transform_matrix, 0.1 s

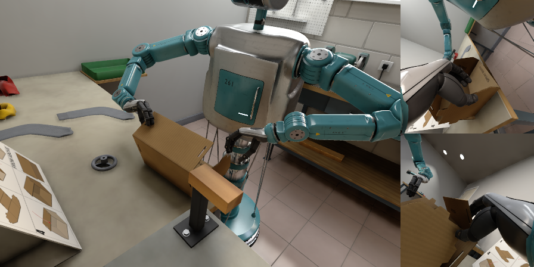R 467 -156 172, 24 80 -55, 19 51 84, 44, tips 15 17 124, 20 76 125, 4 76 125. L 327 133 125, 33 -25 -91, 9 97 -24, 33, tips 15 -23 124, 21 -71 126, 4 -71 125. Base. Camera 942 394 588, -71 -48 -52, -61 79 9
right matrix: -0.950 0.193 0.245 0.467 0.310 0.511 0.801 -0.156 0.029 0.837 -0.546 0.172; gripper: 0.044; thumb: 0.015 0.017 0.124; index: 0.020 0.076 0.125; middle: 0.004 0.076 0.125
left matrix: -0.939 0.085 0.333 0.327 -0.003 0.967 -0.254 0.133 -0.344 -0.240 -0.908 0.125; gripper: 0.033; thumb: 0.015 -0.023 0.124; index: 0.021 -0.071 0.126; middle: 0.004 -0.071 0.125
base: 0.000 0.000 0.000

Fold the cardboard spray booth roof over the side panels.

right matrix: -0.949 0.198 0.247 0.469 0.315 0.517 0.796 -0.157 0.030 0.833 -0.553 0.169; gripper: 0.041; index: 0.020 0.071 0.125; middle: 0.004 0.075 0.125
left matrix: -0.939 0.086 0.332 0.327 -0.001 0.968 -0.252 0.132 -0.343 -0.237 -0.909 0.124; gripper: 0.034
